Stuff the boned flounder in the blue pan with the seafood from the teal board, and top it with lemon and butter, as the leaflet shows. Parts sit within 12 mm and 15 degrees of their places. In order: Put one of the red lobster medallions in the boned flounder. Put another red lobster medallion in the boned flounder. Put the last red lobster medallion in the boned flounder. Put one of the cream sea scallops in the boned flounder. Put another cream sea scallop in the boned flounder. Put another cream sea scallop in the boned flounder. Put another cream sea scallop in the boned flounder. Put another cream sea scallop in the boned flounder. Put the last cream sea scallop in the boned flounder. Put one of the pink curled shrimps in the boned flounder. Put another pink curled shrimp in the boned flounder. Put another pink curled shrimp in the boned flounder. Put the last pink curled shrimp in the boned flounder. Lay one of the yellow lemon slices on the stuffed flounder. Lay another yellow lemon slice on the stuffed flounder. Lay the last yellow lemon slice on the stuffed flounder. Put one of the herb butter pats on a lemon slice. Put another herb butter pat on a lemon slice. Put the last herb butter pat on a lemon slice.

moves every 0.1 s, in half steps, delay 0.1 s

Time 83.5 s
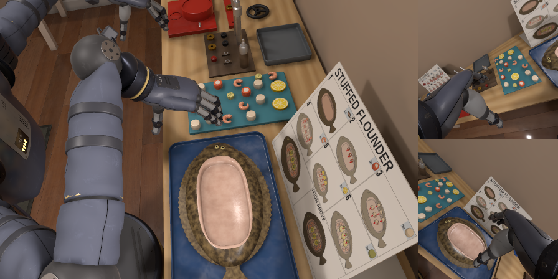C551 R473628365500600500596500528096t515488623i521606624m504606625r487607622l472604602e449606281 L438638457500600500404500472096t515512623i521394624m504394625r487393622l472396602e367621507

hold
B502500495
B506500481
L502500499 B511500462
R506502495 B516499448
B519499440
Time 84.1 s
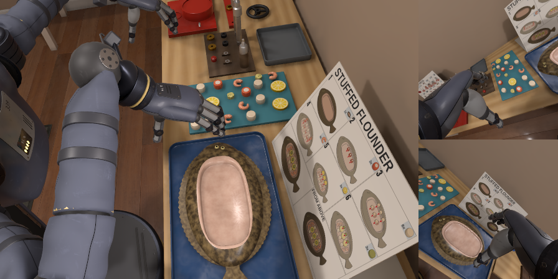C551 R475628356500600500598500521096t515488623i521606624m504606625r487607622l472604602e446606276 L448638451500600500402500479096t515512623i521394624m504394625r487393622l472396602e377621507

L504500495 B519499440
R498500499 B517499446
B513499457
B508500474
R497498503 L497500503
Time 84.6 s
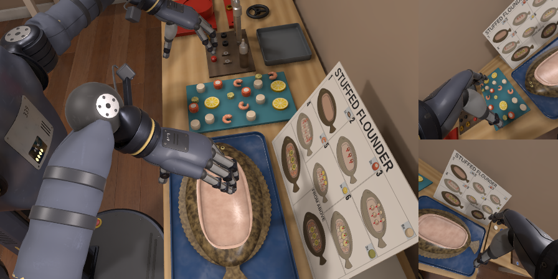C551 R480629331500600500600500501096t515488623i521606624m504606625r487607622l472604602e434606258 L472638430500600500400500499096t515512623i521394624m504394625r487393622l472396602e415621499

L496500507
hold
hold
hold
hold
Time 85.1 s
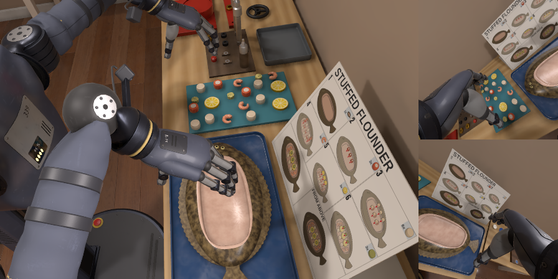C551 R479628331500600500600500501096t515488623i521606624m504606625r487607622l472604602e433606257 L472638430500600500400500499096t515512623i521394624m504394625r487393622l472396602e417621498

Li499500500m500504500
Li498500500m500524497r500516501l500505502
Li496500500m501550480r500543492l502529507
Li495500500m502553457r502561465l506557491
Lm501531458r503545448l507557463
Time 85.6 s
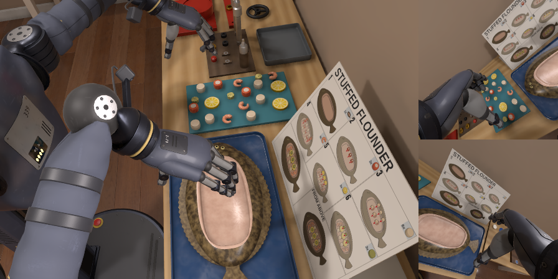C551 R479628331500600500600500501096t515488623i521606624m504606625r487607622l472604602e433606257 L472639430500600500400500499082t515512623i518395624m505436612r487428618l473417609e417621498

Lm501511476l504530455
Ll500506469
Lm501501495l500500491
Lt500498501i500502501r500500496l501499496
R499500496 L499508502500502500500t500490501i500511501m500500497
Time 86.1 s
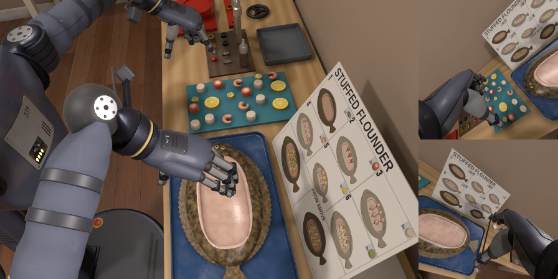C551 R479628331500600500600500501096t515488623i521606624m504606625r487607622l472604602e433606257 L472638430500600500400500499071t515512623i515396624m506456576r490460569l478462562e417621498

R497500491 L496520505t500488501i500512501
R495500482 L493536510500504500500t500487501i500511500
R492500472 L489550516500506500500i500510500
R489500466 L485568521500506500500i500511500
R487498459 L484582525500506500500t500497498i500511500
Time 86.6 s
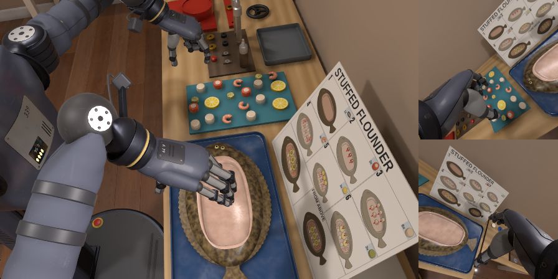C551 R478629326500600500600500501096t515488623i521606624m504606625r487607622l472604602e430607254 L470648433500600500400500503046t515496626i515415626m506456574r490460566l479461560e411624501

R487498452 L484588525500506500500t500492499i500505499
R488500450 L482588524500506500500t500490500i500505500
R489502453 L484588525500506500500t500489500
R489500455 L485590523t500495500i500507500m500500499r500500499
R489498459 L488582517498504499500t500501500i500501500m501500500r500499500
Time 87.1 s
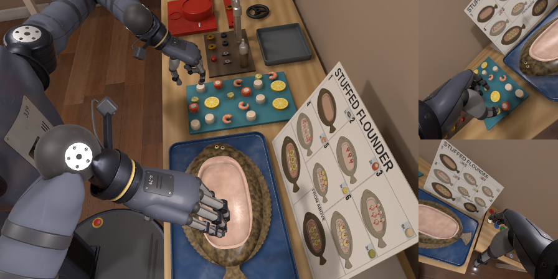C551 R475629314500600500600500501096t515488623i521606624m504606625r487607622l472604602e420611246 L466672439499600500400499509029t515484625i515425626m506457574r490460566l479461560e395629507

R491500466 L492572514498506499500t500499500i500502500m500500501
R493500475 L495554509501504498500t500486498i501512497m500500498r500500498l500500498
R496500484 L497536503501502498500t500499500i500500499m499500500r499500500l500501500
R498500491 L498520501500502500500t499500500i500495500
Lt500504501m500500501r500500501l500500501
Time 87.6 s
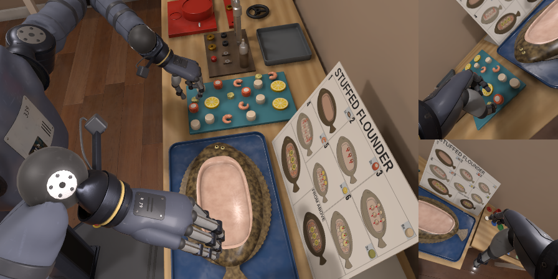C551 R473629306500600500600500501096t515488623i521606624m504606625r487607622l472604602e413613241 L464688442500600500401500512021t515479624i516431624m506457574r490460566l479461559e389631508

Li499497501
hold
L500500500
L501514498
L501532498
L500538500
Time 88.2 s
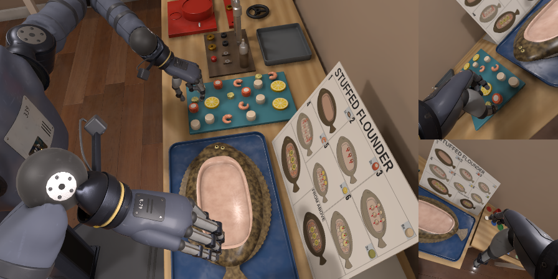C551 R473628306500600500600500501096t515488623i521606624m504606625r487607622l472604602e413613241 L464689442500600500401500512025t515481625i515425626m506457574r490460566l479461560e389631508

L499534502
L500526500
L500518500
L500508500
hold
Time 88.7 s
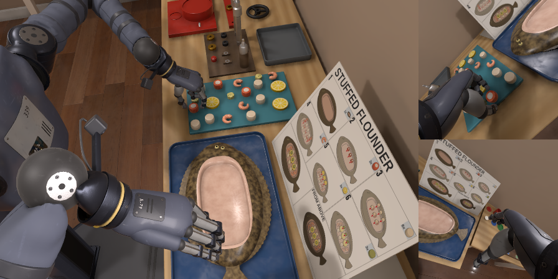C551 R473628306500600500600500501096t515488623i521606624m504606625r487607622l472604602e413613241 L464698442500600500401500512025t515481625i515425626m506457574r490460566l479461560e390634508

hold
Lt500496500i500503500
Lt500493500i500506500
hold
Lt500494500i500506500
Lt500495500i500506500
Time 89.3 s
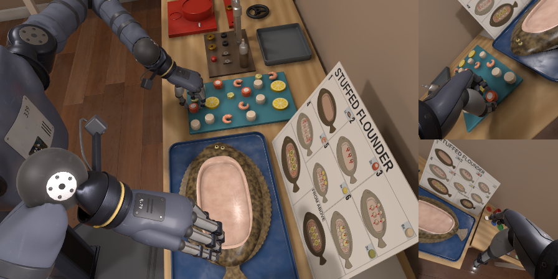C551 R473628306500600500600500501096t515488623i521606624m504606625r487607622l472604602e413613241 L464698442500600500401500512016t515475625i515430626m506457574r490460566l479461560e390634508

Lt500498500i500506500
Lt500496499i501505499
Lt500491497i501508497m500500498r500500498l500500498
Lt501487496i502511496m500500497r500500497l501500497
L500492500m500500497r500500497
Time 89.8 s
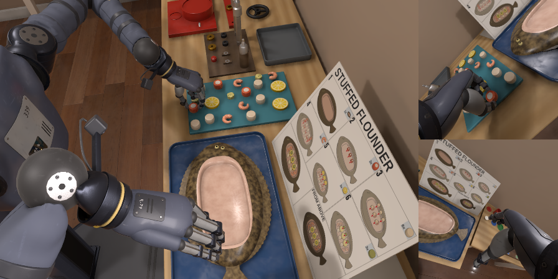C551 R473629306500600500600500501096t515488623i521606624m504606625r487607622l472604602e413613241 L464698442500600500401500512013t515473624i515433625m506457573r490460565l479461559e390634508

L501480498i501511497m500500497r500500497l501499497
L503464489m500500497r500500497
L506454473m500500497r500500497l500500498
L512454445500502500500m500500497r500500497l500500498e557508484
L520462420500504500500
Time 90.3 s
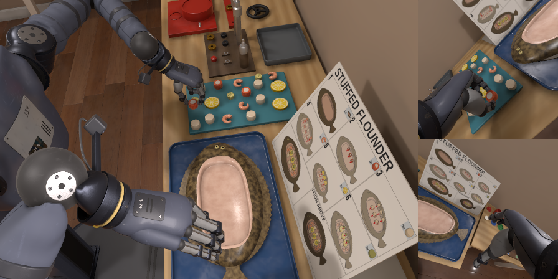C551 R473628306500600500600500501096t515488623i521606624m504606625r487607622l472604602e413613241 L465690438500600500401500512012t515472624i515433625m506457568r490460560l479460555e392634507

L524470405m500500497r500499497l500499498
L525478397502502501500
L526482393
L524486392500502500500m500499498r499499499l500499499e607524422
L524490392e599514413
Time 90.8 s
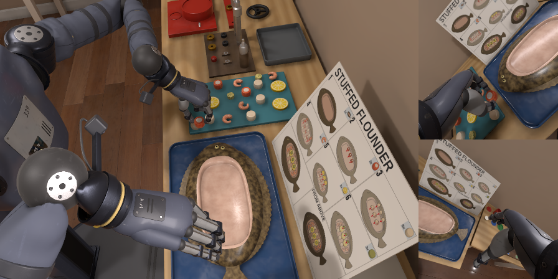C551 R473629306500600500600500501096t515488623i521606624m504606625r487607622l472604602e413613241 L472683410500600500401500515012t515472624i515433625m506456564r490459557l479459552e420641494

L524494392500502500500e588512408
L524496392500504500500r500498499e577512402
L526496393e567508401
L524500392501502498500e558506398
L524502392499502498500e547502399
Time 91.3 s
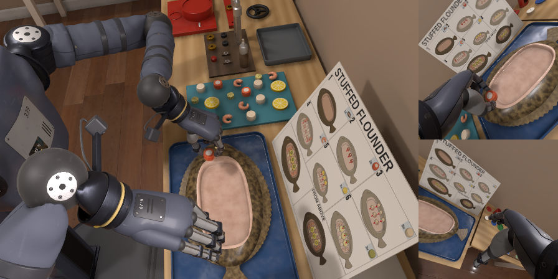C551 R473629306500600500600500501096t515488623i521606624m504606625r487607622l472604602e413613241 L478681384499600501401499517013t515472624i515433625m506455563r490457556l478458551e444645468

L524504392498502499500e537506398
L525508395500504500500e529506398
L522512404e519504408
L518514418499502498500e511504422
L513516441e505504447
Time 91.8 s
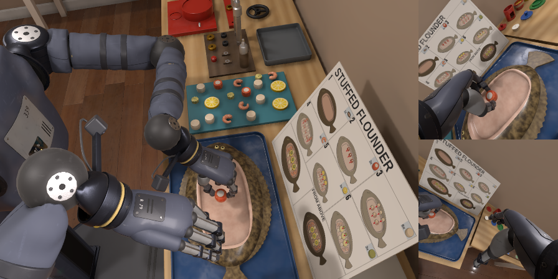C551 R473629306500600500600500501096t515488623i521606624m504606625r487607622l472604602e413613241 L486684353500600501402499520013t515472624i515433625m506455563r490457556l478458551e454646440

L508518465498502499500e501508469
L505512485
hold
hold
hold
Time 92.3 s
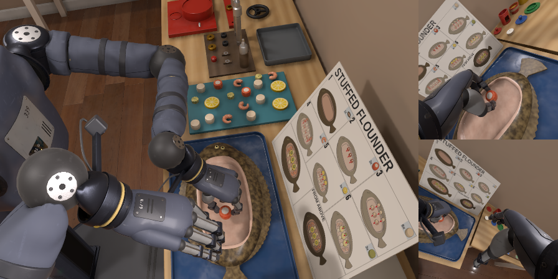C551 R473629306500600500600500501096t515488623i521606624m504606625r487607622l472604602e413613241 L487687345500600500402500521013t515472624i515433625m506455563r490457556l478458551e455647431

L499516502
L499532502
L499536502
L499530502
L499522502
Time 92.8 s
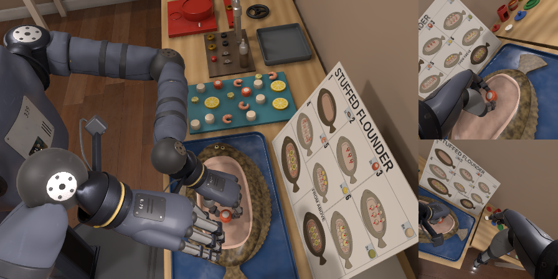C551 R473629306500600500600500501096t515488623i521606624m504606625r487607622l472604602e413613241 L487693346500600500402500521013t515472624i515433625m506455563r490457556l478458551e454650432

L500512500
L500506500
hold
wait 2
L500500500t501494499i501506499
L500502500t500499500i500501500
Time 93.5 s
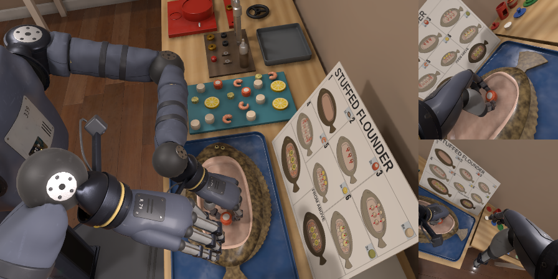C551 R473629306500600500600500501096t515488623i521606624m504606625r487607622l472604602e413613241 L487695346500600500402500521013t515472624i515433625m506455563r490457556l478458551e453652432

L500500500t500502500i500499500
L500494500t500503500i500497500
L500478500t500503500i500496500
L498462506t500505500i500495500m500501503r500501502l500501501
L504456528t500505500m500500506r500500504l500502504e506472527
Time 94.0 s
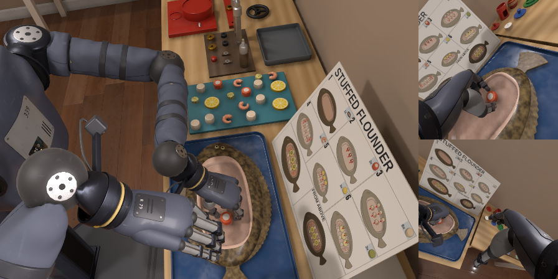C551 R473629306500600500600500501096t515488623i521606624m504606625r487607622l472604602e413613241 L487694346500600500402500521018t515476624i515430625m506455563r490457556l478458551e454651432

L510456555m500501507r500501504l500501503
L514464579m500500506l501501506
L515474596i500499500m500500505r500503504l501501504
L517484603r500502504l501501504
L517488603r500501504e472486594
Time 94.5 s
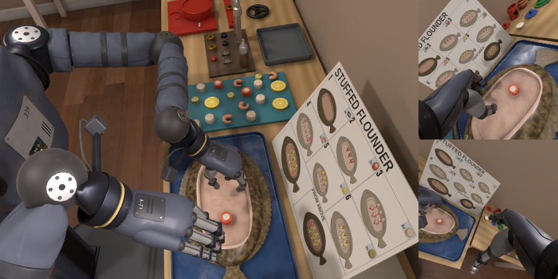C551 R473629306500600500600500501096t515488623i521606624m504606625r487607622l472604602e413613241 L490683362500600500402500521024t515480624i515426625m507457572r490459561l479461558e453646447

L517492603m500500501e466484592
L519494604r500500502
L519496604
L519498604
L519500604
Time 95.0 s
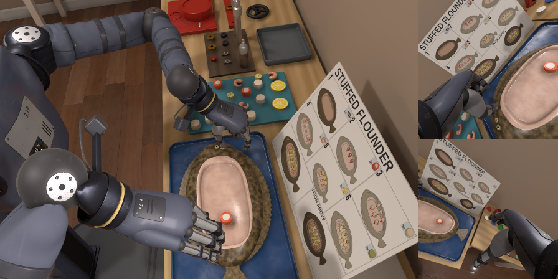C551 R473629306500600500600500501096t515488623i521606624m504606625r487607622l472604602e413614241 L495681391500600500402500521025t515480624i515425625m507457574r490460566l479461560e442643472

L517502603e444486569
L517502603e444484562
L519504604e443486556
L519506604e443490550
L517508603e445488544
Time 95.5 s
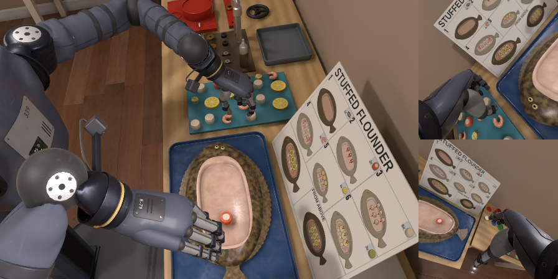C551 R473629306500600500600500501096t515488623i521606624m504606625r487607622l472604602e413613241 L499682417500600500402500521025t515480624i515425625m507457574r490460566l479461560e427640490

L517512603
L518512601
L517514591
L513516575
L509518553
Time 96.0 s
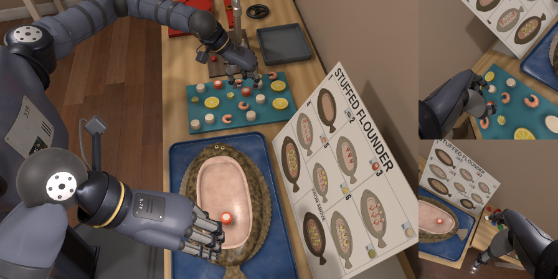C551 R473628306500600500600500501096t515488623i521606624m504606625r487607622l472604602e413613241 L504685447500600500402500521025t515480624i515425625m507457574r490460566l479461560e414638499

L505516531
L502510513
hold
hold
hold
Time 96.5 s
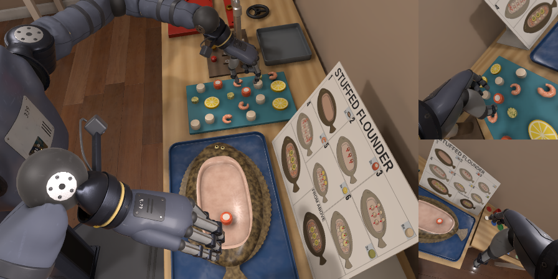C551 R473629306500600500600500501096t515488623i521606624m504606625r487607622l472604602e413613241 L505688455500600500402500521025t515480624i515425625m507457574r490460566l479461560e411638500

hold
L501518496
L502536494
L501542496498500499500
L500536500
L499524502
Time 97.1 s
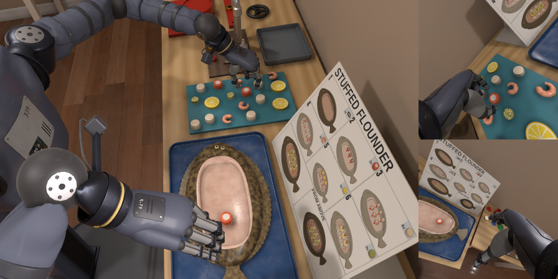C551 R473629306500600500600500501096t515488623i521606624m504606625r487607622l472604602e413613241 L506694455500600500402500521025t515480624i515425625m507457574r490460566l479461560e412640499

L498514499
L500506500
L500502500
hold
hold
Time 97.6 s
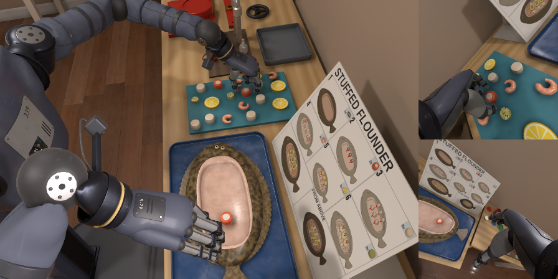C551 R473629306500600500600500501096t515488623i521606624m504606625r487607622l472604602e413613241 L506698455500600499402500521025t515480624i515425625m507457574r490460566l479461560e412641499

Lt500496500i500504500
Lt500495500i500505500
Li500505500
Lt500496500i500505500
Lt500496500i500505500
Lt500496500i500505500
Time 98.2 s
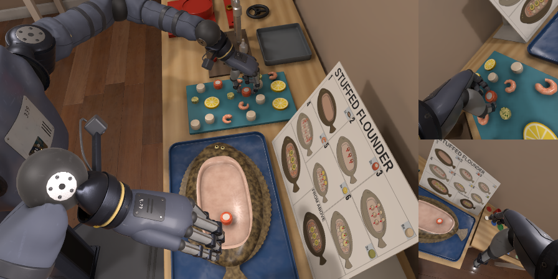C551 R473628306500600500600500501096t515488623i521606624m504606625r487607622l472604602e413613241 L506698455500600499402500521017t515475624i515431625m507457574r490460566l479461560e412641499

Lt500498499i500503499
Lt500494498i501507498m500500499r500499498l500499499
Lt501490497i502511497m500500497r500500497l501500497
Lt501489497r500500497l501500497
L500498500t501489498m500500497r500500497l501500497
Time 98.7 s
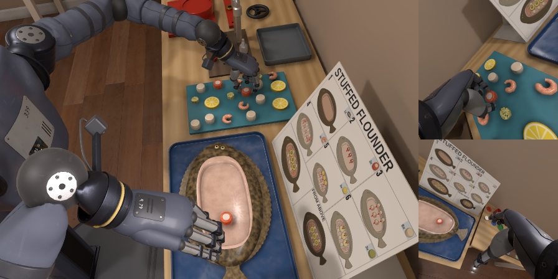C551 R473629306500600500600500501096t515488623i521606624m504606625r487607622l472604602e413613241 L506698455500600499402500521014t515473624i515434625m507456572r490460564l479461558e412641499

L500488500m500500497r500500497
L499476498i501511497m500500497r500500497l500500498
L496462484m500500497r500500497l500500498
L493454467e511482497
L487456440m500500497r500499497l500499498
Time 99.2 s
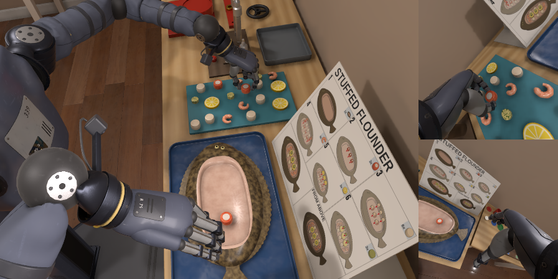C551 R473628306500600500600500501096t515488623i521606624m504606625r487607622l472604602e413613241 L505692452500600499402501520013t515473624i515434625m507456567r490460559l479461554e412640499

L483462418
L479472402m500500497l500499498
L479478396502502501500
L478484393m500499498r499499499l500499499
L478488393e554506458
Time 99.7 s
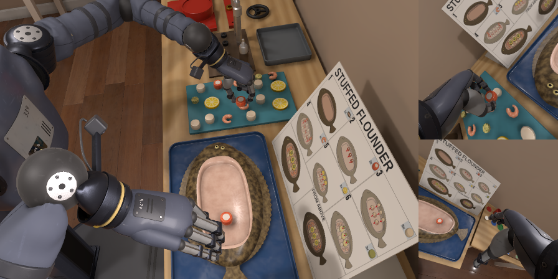C551 R473629306500600500600500501096t515488623i521606624m504606625r487607622l472604602e413613241 L501684431500600500402500521013t515473624i515434625m507456564r490459557l478459552e420640494

L476492393e556506452
L476494393499502502500r500498499e559506443
L476496393
L478498393
L478502393
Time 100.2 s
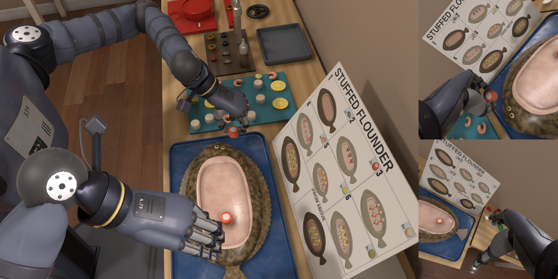C551 R473628306500600500600500501096t515488623i521606624m504606625r487607622l472604602e413613241 L494682398500600500402500522014t515473624i515434625m507455563r490457556l478459551e436642480

L478502393
L478504393500502500500e545510411
L477508395e540506410
L480512406e531508417
L482514421e521510429
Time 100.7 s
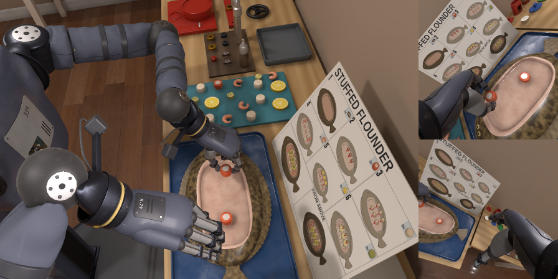C551 R473629306500600500600500501096t515488623i521606624m504606625r487607622l472604602e413613241 L488683369499600500403499523014t515473624i515434625m507455563r490457556l478459551e450645457

L487518446
L493518469
L496510486
hold
hold
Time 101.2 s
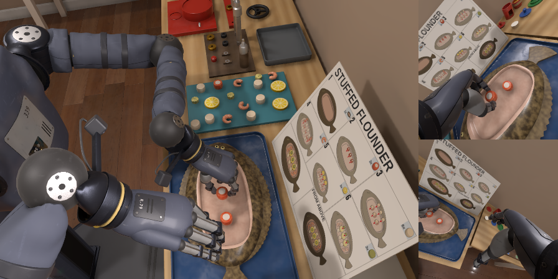C551 R473628306500600500600500501096t515488623i521606624m504606625r487607622l472604602e413613241 L486687358499600500403499523014t515473624i515434625m507455563r490457556l478459551e453648444

L499516502501502498500
L499532502
L499536502
L501530502
L500522500
